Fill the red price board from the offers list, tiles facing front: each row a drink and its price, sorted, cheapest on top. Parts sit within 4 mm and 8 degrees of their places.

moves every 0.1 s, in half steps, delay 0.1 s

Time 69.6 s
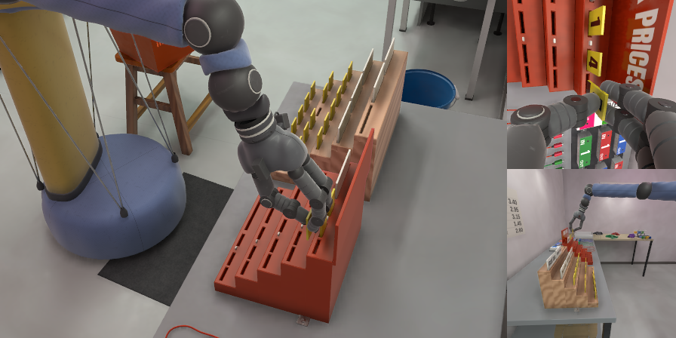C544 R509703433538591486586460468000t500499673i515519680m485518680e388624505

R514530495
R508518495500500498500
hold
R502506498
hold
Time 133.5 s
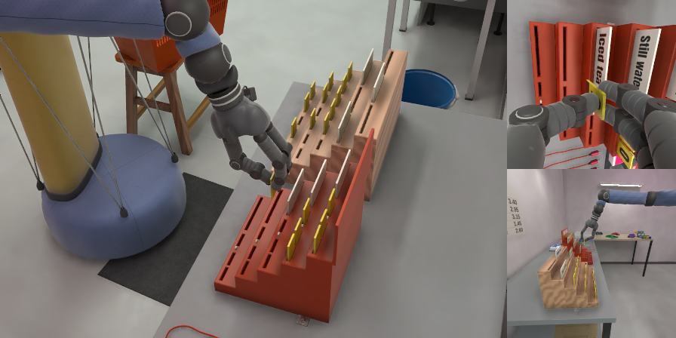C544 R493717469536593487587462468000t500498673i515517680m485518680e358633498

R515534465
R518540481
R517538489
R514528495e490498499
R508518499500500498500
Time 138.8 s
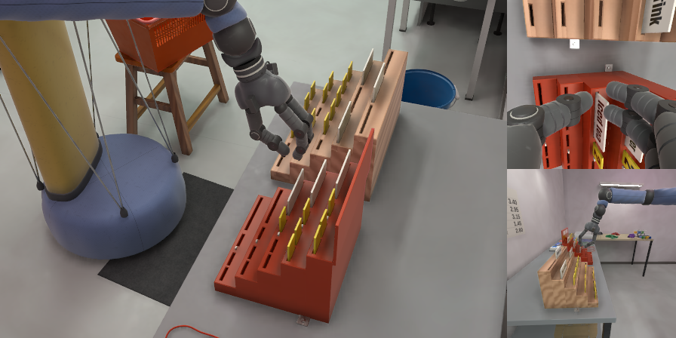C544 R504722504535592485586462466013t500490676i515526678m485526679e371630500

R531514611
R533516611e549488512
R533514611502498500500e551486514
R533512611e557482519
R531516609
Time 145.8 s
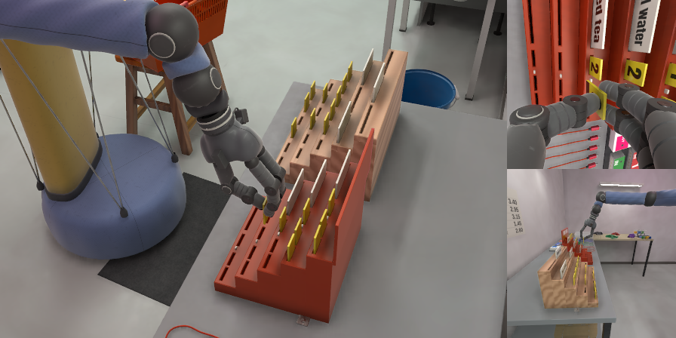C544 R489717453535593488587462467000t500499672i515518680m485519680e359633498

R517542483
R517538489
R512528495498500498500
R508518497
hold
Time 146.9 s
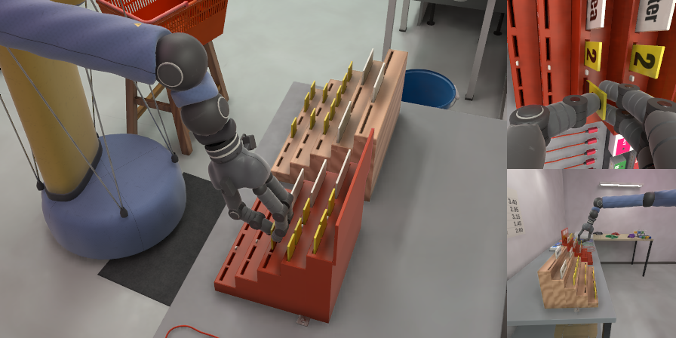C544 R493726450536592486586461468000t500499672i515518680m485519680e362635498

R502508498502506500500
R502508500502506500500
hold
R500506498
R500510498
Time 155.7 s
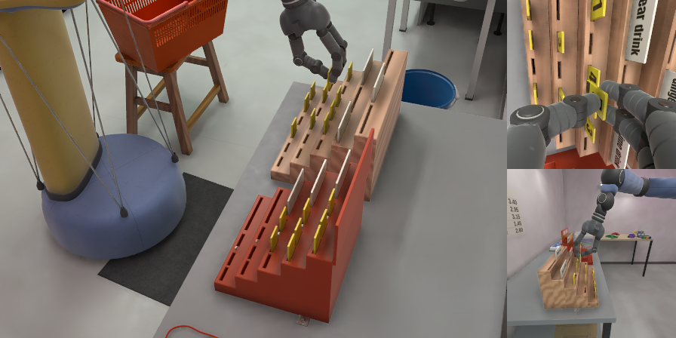C544 R524716551535593487587462468000t500499672i515519680m485519680e399622509

R462504393e415516465
R462504393e416514469
R462504393e416516471
R463504391e420512476
R462504393
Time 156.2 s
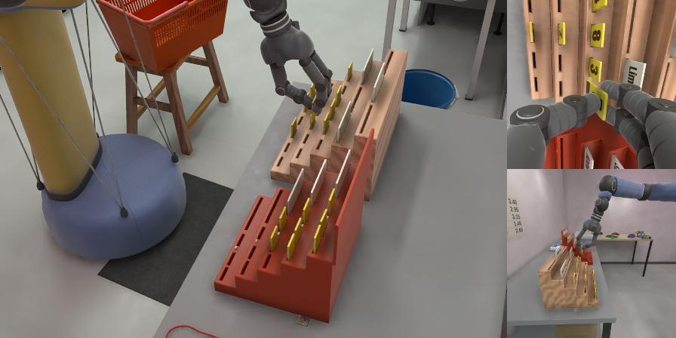C544 R514716523535593487587462467000t500499672i515519680m485519680e380626502

R462504393498500500500
R462504393
R462504393e433512487
R464502393e437510489
R464502393e441510491
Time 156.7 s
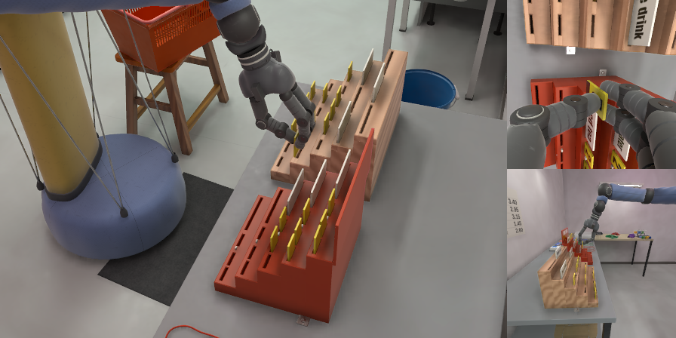C544 R503715495536592487587462468000t500499672i515519680m485519680e366630499

R462504393e444514492
R462504393e450516492
R462504393e452512494
R462506393e454510496
R462504393e462508497
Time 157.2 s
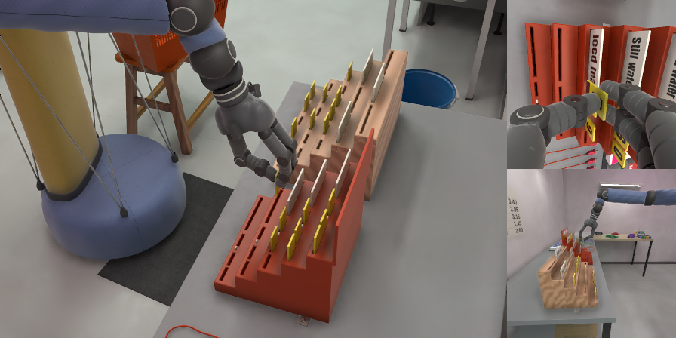C544 R493715468536592487587462468000t500499672i515519680m485519680e357633498

R466502395e470504498
R475510406
R486520423
R500530446
R511538467498500498500
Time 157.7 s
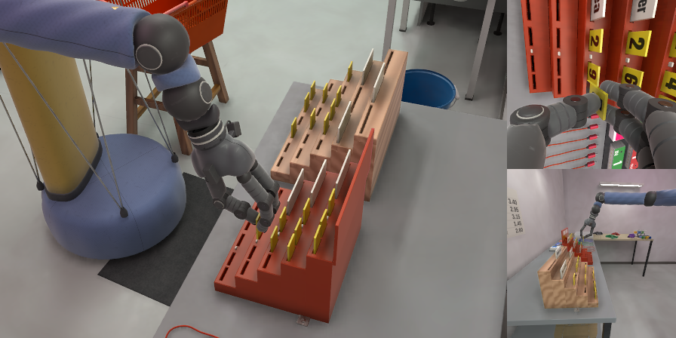C544 R486717444536593487587462468000t500499672i515519680m485519680e359633498

R515542483
R515538491
R512528495
R508518497
hold
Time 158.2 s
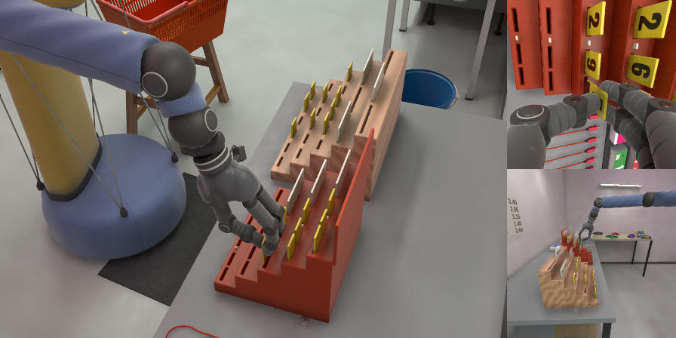C544 R489725440536592486586461468000t500499672i515519680m485519680e362635498

R504504498
hold
hold
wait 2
R502506500
R502510500
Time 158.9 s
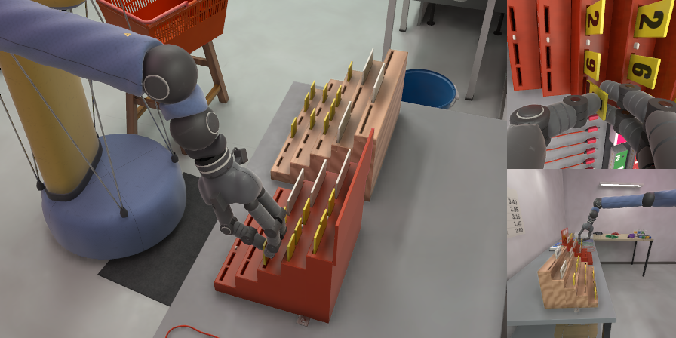C544 R489726440537592486586461468000t500499672i515519680m485519680e362635498

R502512498
R502514498
R502516498
R502516500
R502516498
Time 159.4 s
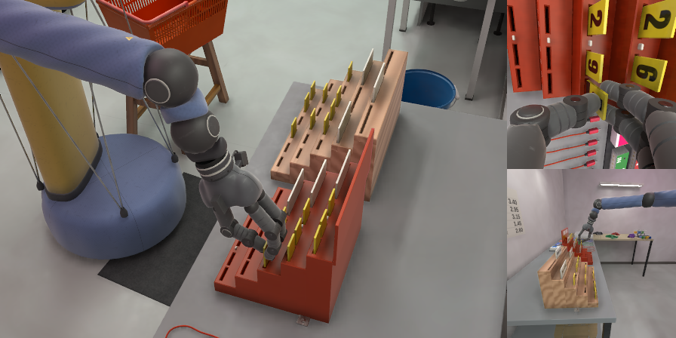C544 R489728440537592486586461468000t500499672i515519680m485519680e362636498

R502516498
R502516498
R502516500
R502514500
R502510498
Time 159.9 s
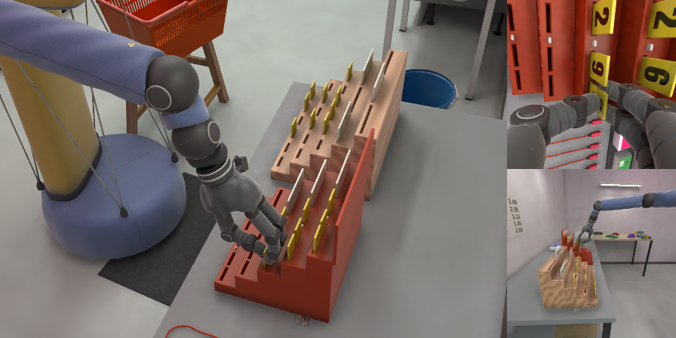C544 R489731441536592486586461468000t500499672i515519680m485519680e362637498

hold
hold
Rt500492504i500507500m500507500
Rt500487506i500506499m500506499
Rt500484507i500505499
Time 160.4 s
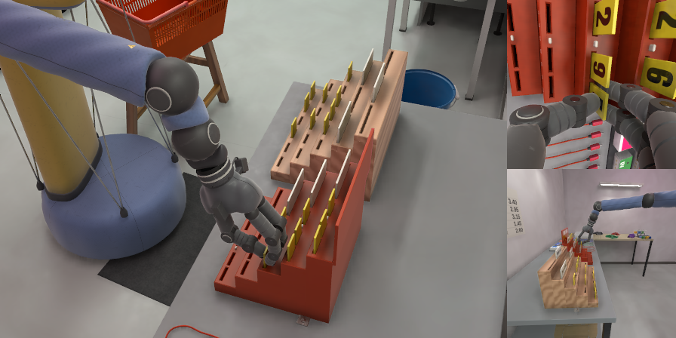C544 R489732441537592486586461468007t500493675i515523680m485523680e362637498

Rt500493502i500505499m500505499
Rt500501499i500503499m500503499
Rt500505497i500501499
Rt500504498
hold
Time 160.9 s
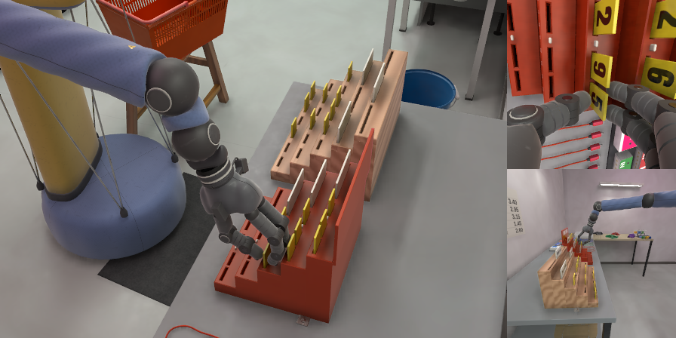C544 R489732441537592486586461468015t500489676i515526678m485527679e363637498

hold
hold
hold
hold
R502500498
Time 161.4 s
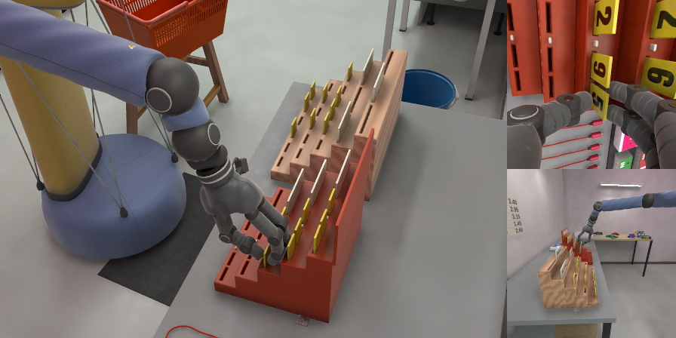C544 R489732441537592486586461468014t500490676i515526678m485527679e363637498

R502492498
R502474498e482488499
R502460502e480482498
R501452510
R500456524
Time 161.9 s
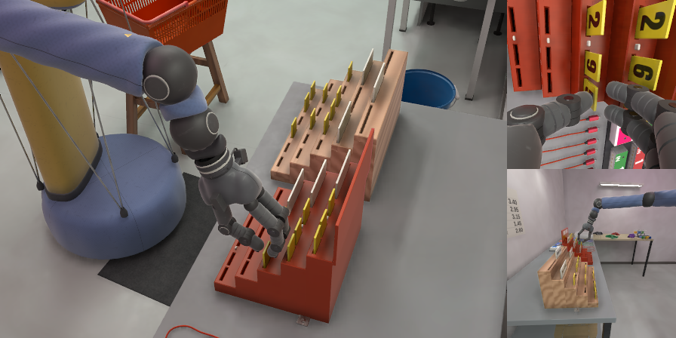C544 R489723441537592486586461468014t500490676i515526678m485527679e361634498

R506466547
R515480567
R529490587
R542494598
R548496600e510486503
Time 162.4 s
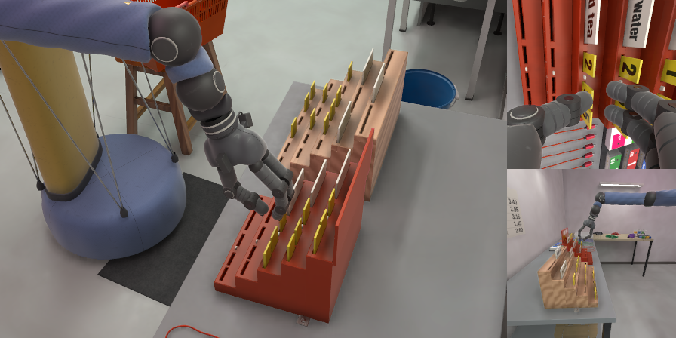C544 R494717460537592486586461468014t500490676i515526678m485527679e359633498

R550496600502500502500
R548496598
R550498600
R548498598
R550496598e534484507
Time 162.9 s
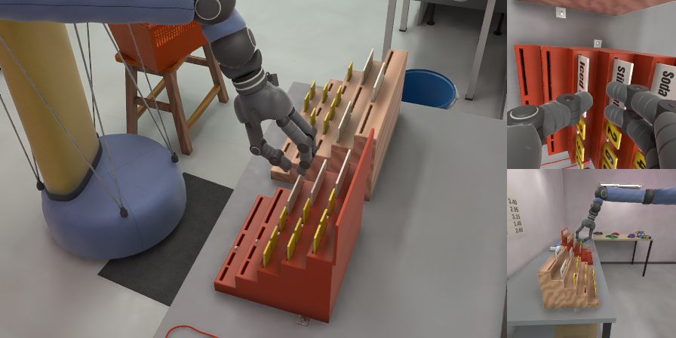C544 R506715487536592486586461468014t500490676i515526678m485527679e369630500

R548498598e539480509
R550498600
R548500598
R548496598
R550496598e553480518
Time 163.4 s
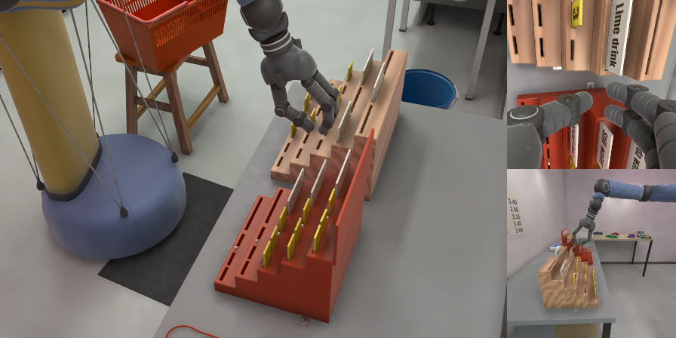C544 R518713513536592486587462468014t500490676i515526678m485527679e384626504

R550498598e553476520
R548498598e554478522
R549498596e556482525
R549498596e562482529
R548498598502500502500e562484531
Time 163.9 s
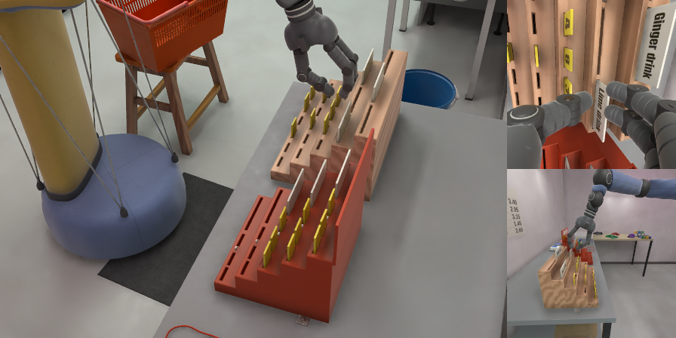C544 R531711540536592486587462468014t500490676i515526678m485527679e402621511

R548498598e563482535
R550498596e565482539
R555498593e565484541
R557502585e565486543
R553512566e555492539
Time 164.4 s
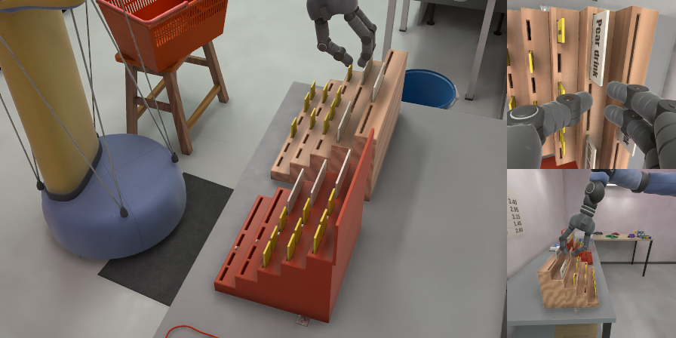C544 R544710565535593486587462468014t500490676i515526678m485527679e422617523

R543526546e542502529
R526540522e521512514
R513546507e508516503
R506546500e496518494
R502540498e494510494
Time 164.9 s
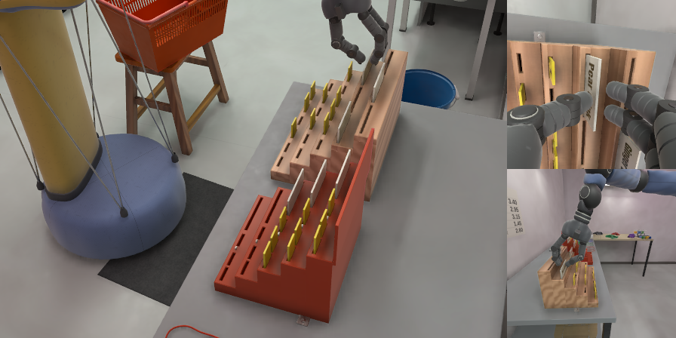C544 R550718572535593486587463468014t500490676i515526678m485527679e430621528

R502530496
R502516498
hold
hold
R502506496
hold
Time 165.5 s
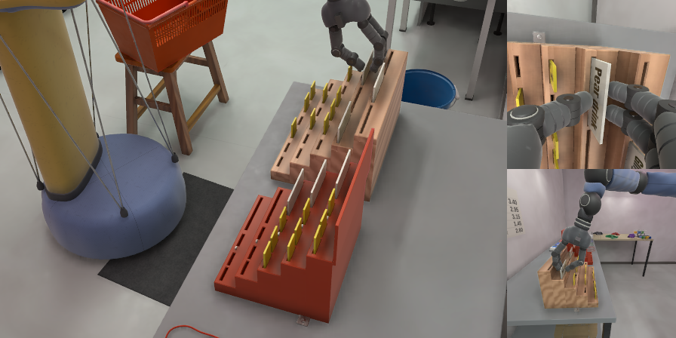C544 R550722572535593486587462468014t500490676i515526678m485527679e430622528

hold
hold
Rt500510494i500495501m500494501
hold
Ri500494501m500494501
Rt500503498i500493499m500492499
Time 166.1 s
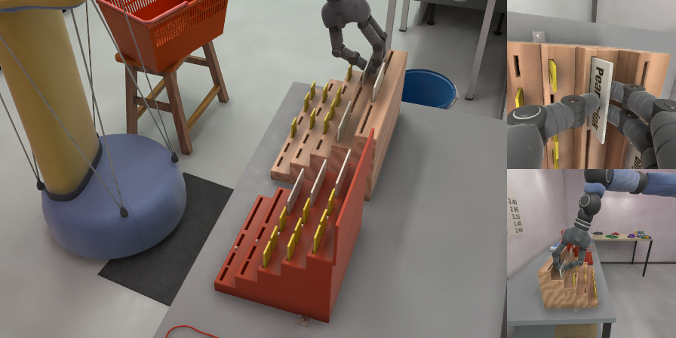C544 R550722572535593486587462468001t500499670i515522679m485522680e430622528

Rt500503500i500492499m500491499
Ri500492499m500491498
Rt500504500i500491498m500490497
Ri500490498m500488496
Rt500505499i500489496
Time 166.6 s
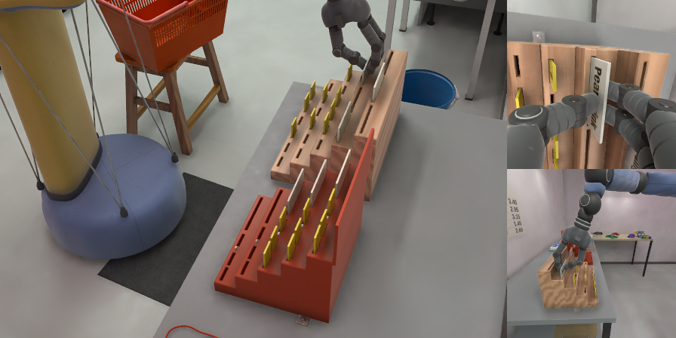C544 R550722572535593486587462468000t500498672i515518680m485518680e430622528

Rt500506498i500488496
Rt500507497m500488496
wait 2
R502502498
R502494498
R502476498
R498458498
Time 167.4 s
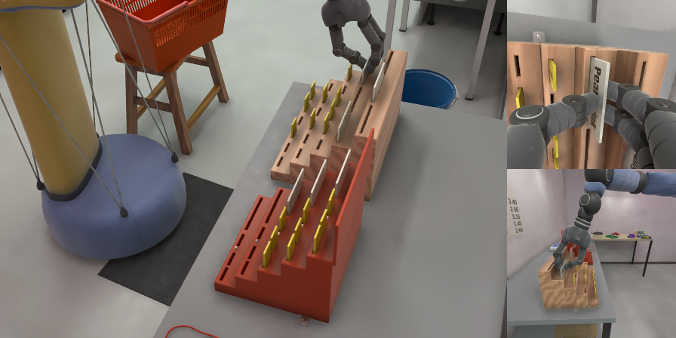C544 R550720572535593486587462468000t500498673i515518680m485518680e430621528

R490448497
R479452490
R462468473502500500500e452478470
R450486454e433488457
R441506435e420502447
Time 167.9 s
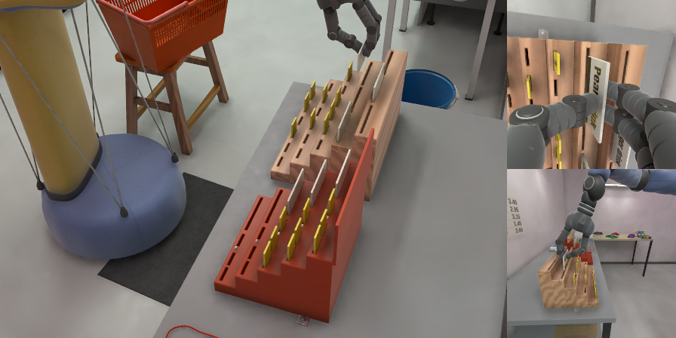C544 R543708569536593487587462467000t500498673i515518680m485518680e421617522

R440518421502500500500e412514445
R441522413e406518444
R443522411502500500500e410518451
R445520411502500500500e409518455
R445522411502500500500e409520459
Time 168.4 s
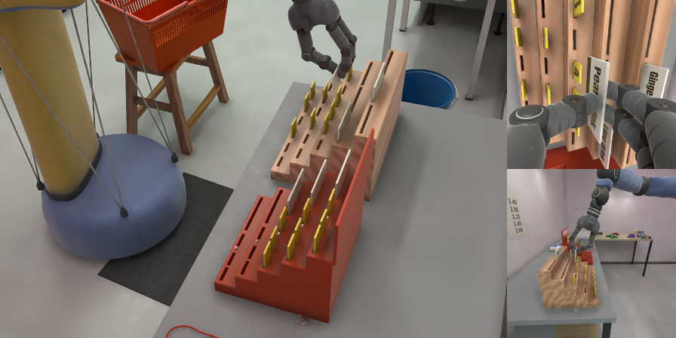C544 R528712548536592488586462467000t500498673i515518680m485518680e399621510

R445524411502500500500e405524460
R445522411e407524464
R445522411502500500500e408524469
R447522411e410522473
R445524411e406524474
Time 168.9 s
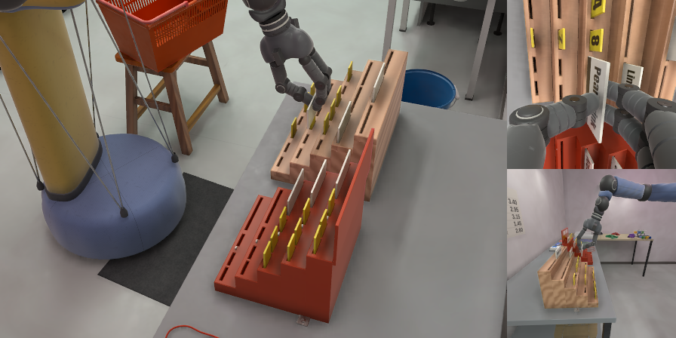C544 R513716525537592490586462467000t500498673i515518680m485518680e378628502

R445522411500500498500e407526479
R445522411e411522483
R445522411502500498500
R449520412
R449524412502502500500
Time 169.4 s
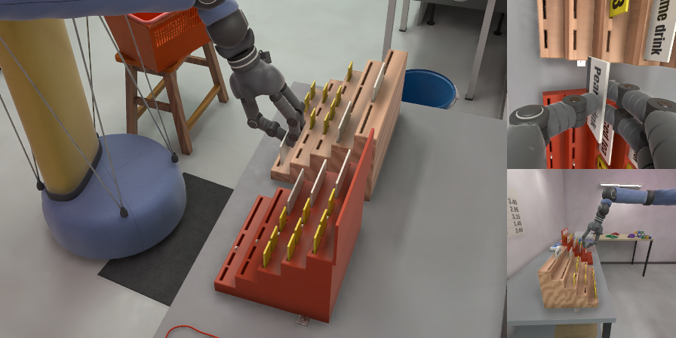C544 R498721503538592491586461466000t500498673i515518680m485518680e358634498

R460526423
R473530434
R492538453
R506544470500500500500
R513544485
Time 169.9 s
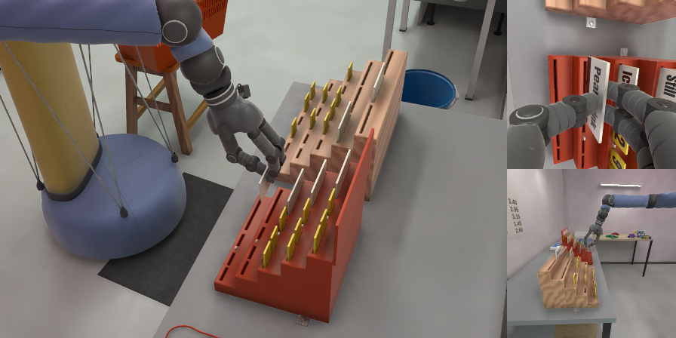C544 R491728486538592492586462466000t500498673i515518680m485518680e353638497

R515538491e498500500
R512528495e494498500
R508518497e490500499
R504510496e486504499
Re484502499
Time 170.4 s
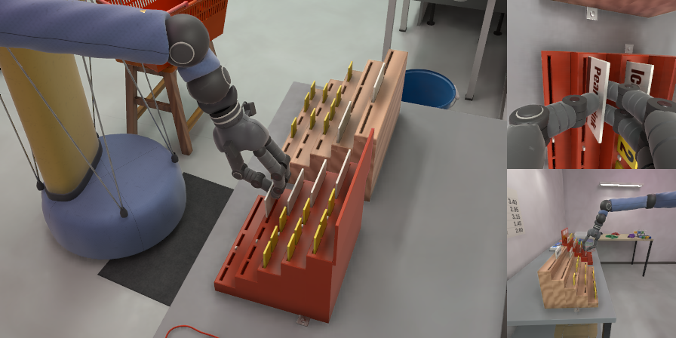C544 R493735485538592492586462466000t500498673i515518680m485518680e355638497

hold
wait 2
R502508498
R502514498
R502516498
R500514498
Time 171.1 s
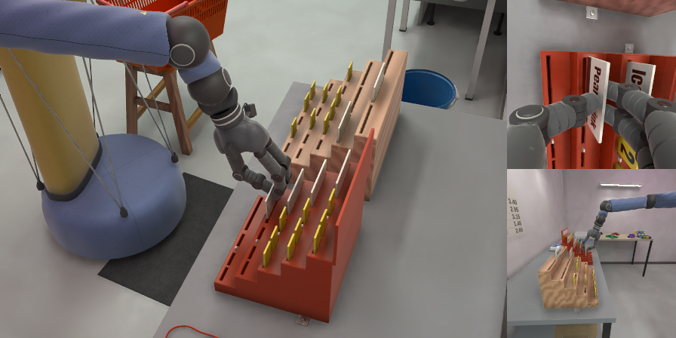C544 R493736484538592492586462466000t500498673i515518680m485518680e356638497

R500512498
R502514498
R502512494
R499508490
R499508492
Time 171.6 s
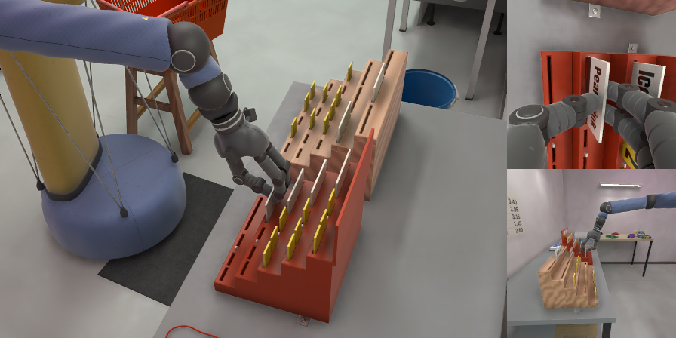C544 R493738484538592492586462466000t500498673i515518680m485518680e356639497

R500512498498498502500
R504514500496498502500
R504514500494500502500
R502514502494502502500
R502514502496500504500
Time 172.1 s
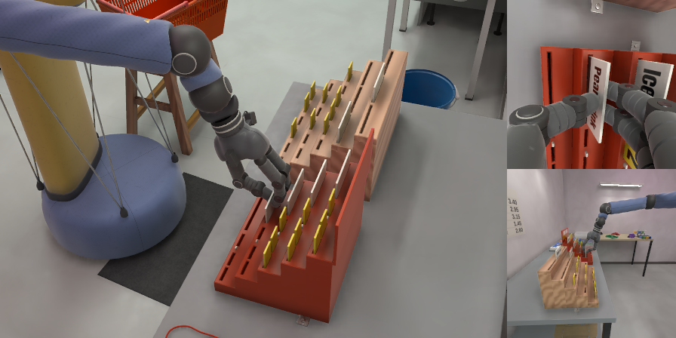C544 R493740484537592489586461467000t500498673i515518680m485517680e357639497

R502512500498500502500
hold
hold
Rt500494503i500507500m500507500
Rt500491504i500506499m500506499
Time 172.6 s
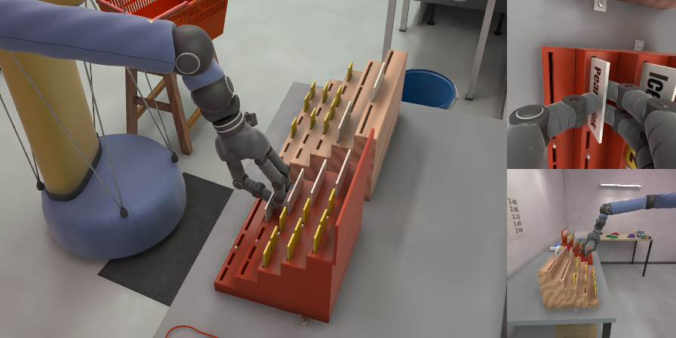C544 R493741484536592487586461468000t500498673i515518680m485518680e357639497

Rt500488505i500505499m500505499
Rt500494503i500505500m500505500
Rt500499500i500503500m500504500
Rt500503498i500502499m500502499
Ri500501499m500501499
